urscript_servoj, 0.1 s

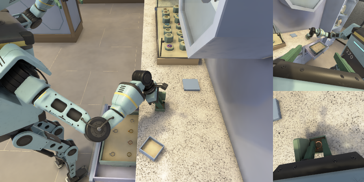R joints 42 50 -19 93 -150 90 61, 518 -519 911, 31 -35 -88, -75 -66 0, 23. L joints 80 36 -29 99 -59 82 -33, 448 110 1278, -13 -93 -33, -99 12 4, 110. Torso joints 485. Camera 11 -922 1688, 45 52 -72, 74 -67 -3
servoj([0.7294, 0.8788, -0.3403, 1.6261, -2.6170, 1.5643, 1.0641]) # right
rq_move(202) # right
servoj([1.4025, 0.6243, -0.5051, 1.7206, -1.0262, 1.4291, -0.5724]) # left
rq_move(0) # left
set_torso([0.485])

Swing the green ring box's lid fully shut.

servoj([0.7397, 0.8843, -0.3370, 1.6363, -2.6090, 1.5826, 1.0620]) # right
rq_move(176) # right
